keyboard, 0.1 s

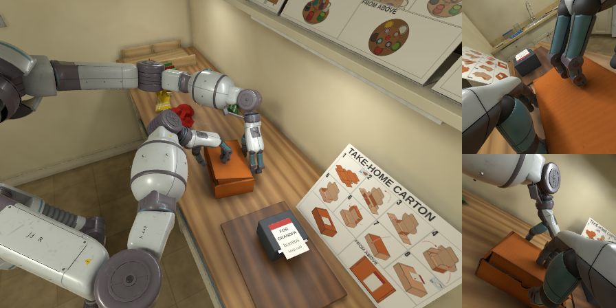R -59 686 661, 14 99 3, 96 -15 25, 54, tips 22 23 153, 29 96 154, 6 98 155. L 86 748 707, -6 100 -2, -33 0 94, 76, tips 22 -10 153, 30 -106 155, 6 -106 154. Base. Camera 1659, 1 70 71, 100 -2 0

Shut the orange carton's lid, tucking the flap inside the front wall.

R> a3 f5 j2 z2
